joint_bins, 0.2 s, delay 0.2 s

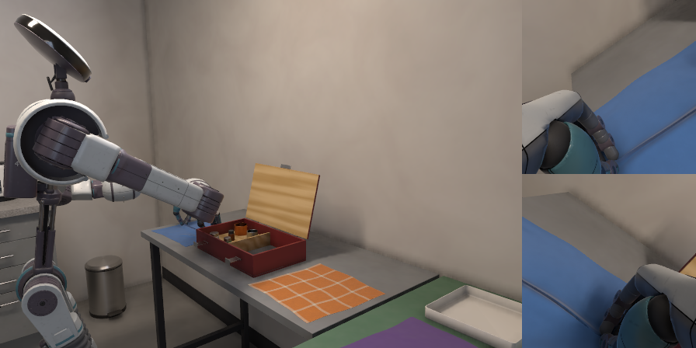R joints 69 -3 -91 79 24 -77 79, 618 320 859, -1 -1 -100, 99 16 -1, 0, tips 23 52 149, 30 67 152, 6 71 152. L joints 3 54 2 99 42 -56 19, 580 576 858, 0 1 -100, -99 -16 0, 0, tips 23 -51 150, 30 -69 153, 6 -70 153. Torso joints 561. Base. Camera -75 -1516 1493, 46 87 -18, 88 -47 -3

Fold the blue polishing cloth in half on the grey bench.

128 128 128 127 128 128 128 8 127 123 129 128 130 129 128 129 129 128 128 128 128 128 128 128 15 128 131 128 128 126 128 128 127 128 128 128 128 128
